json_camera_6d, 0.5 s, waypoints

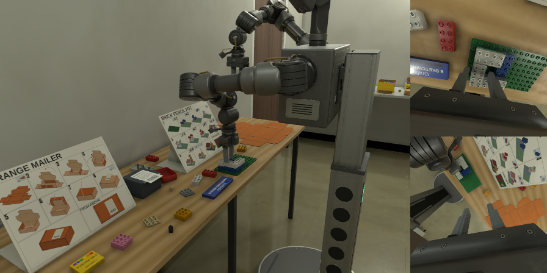R 160 -270 1504, 3 95 32, -61 -24 75, 39. L 112 103 1448, 3 95 32, 54 -29 79, 41. Base. Camera 633, -3 -95 -32
{"right": {"position": [0.160, -0.270, 1.504], "rotation": [-0.789, 0.218, -0.575, -0.614, -0.239, 0.752], "gripper": 0.039}, "left": {"position": [0.112, 0.103, 1.448], "rotation": [-0.840, -0.152, 0.520, 0.541, -0.285, 0.791], "gripper": 0.041}, "base": [0.000, 0.000, 0.000]}

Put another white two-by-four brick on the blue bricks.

{"right": {"position": [0.160, -0.271, 1.504], "rotation": [-0.781, 0.220, -0.585, -0.625, -0.237, 0.744], "gripper": 0.039}, "left": {"position": [0.116, 0.100, 1.445], "rotation": [-0.840, -0.150, 0.521, 0.541, -0.284, 0.791], "gripper": 0.001}, "base": [0.000, 0.000, 0.000]}
